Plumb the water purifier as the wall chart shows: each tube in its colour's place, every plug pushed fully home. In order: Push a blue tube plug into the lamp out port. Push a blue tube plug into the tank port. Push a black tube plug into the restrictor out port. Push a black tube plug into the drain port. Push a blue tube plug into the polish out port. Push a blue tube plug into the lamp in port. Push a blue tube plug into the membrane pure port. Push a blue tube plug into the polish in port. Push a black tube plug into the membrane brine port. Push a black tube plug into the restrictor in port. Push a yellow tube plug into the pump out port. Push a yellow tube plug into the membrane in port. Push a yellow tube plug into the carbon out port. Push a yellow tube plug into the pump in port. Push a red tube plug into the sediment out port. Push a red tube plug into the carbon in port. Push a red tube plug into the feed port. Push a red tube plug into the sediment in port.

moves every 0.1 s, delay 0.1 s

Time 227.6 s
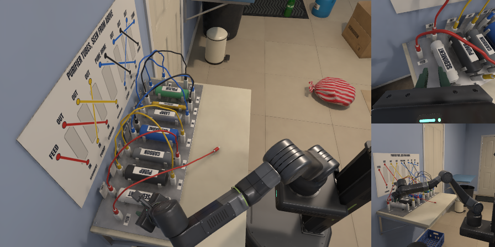C552 R466721330452580536545487589025e576662343

R541498522500488485500
R538499526501488485500
R536499529501488486500
R534499531501488486500
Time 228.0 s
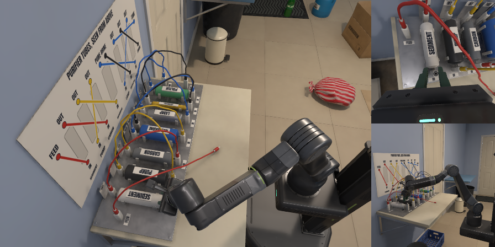C552 R483721340464589529523478595025e587649352

R532499534501488486500
R530500535501488486500
R529500536501488486500
R529500536501488486500
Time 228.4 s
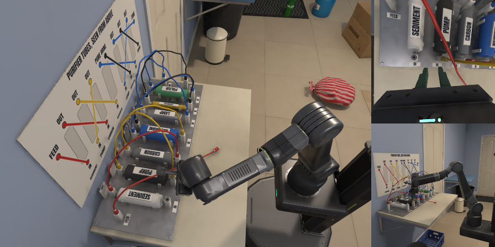C552 R497721355478594524500475597025e595642361

R529499536501488486500
R530499536501488486500
R530499537501488486500
R530498537501488486500
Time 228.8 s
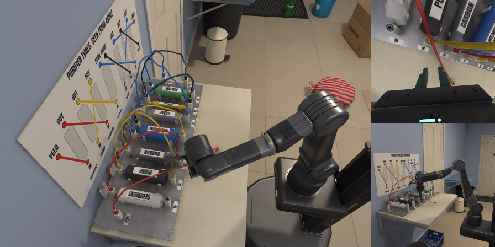C552 R509721371494597523476476594025e600639368

R529498536502488486500
R529498536502488486500
R530499536501488487500
R530501536501488487500
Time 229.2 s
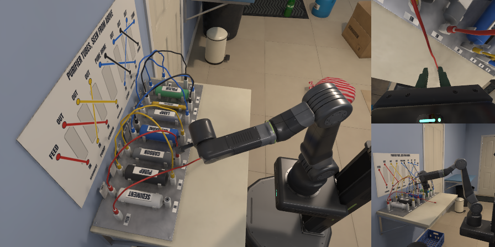C552 R522721387510596525454482587025e604637374

R528506535501487486500
R526513533502487486500
R522523527502488487500
R517529519501490488500
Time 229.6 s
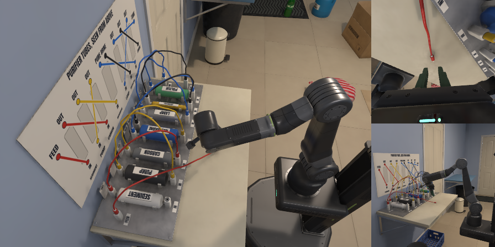C552 R534725401524593529436493576025e605636378

R510527511501493491500
R505522505501495495500
R502512502
R501504500
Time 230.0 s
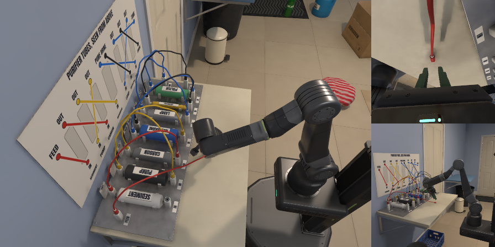C552 R538736406532589533428500569025e599638378

R501500500500500500500
hold
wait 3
R500500499
hold
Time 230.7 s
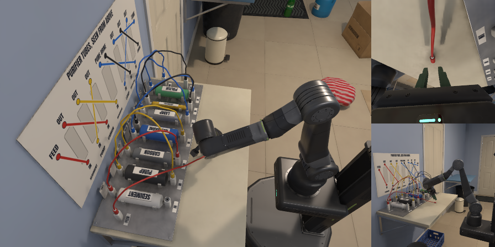C552 R538737406532589533428500569025e598638378

hold
R501499500
hold
R501500500
R501507500
R501515500499501501500
R501516501
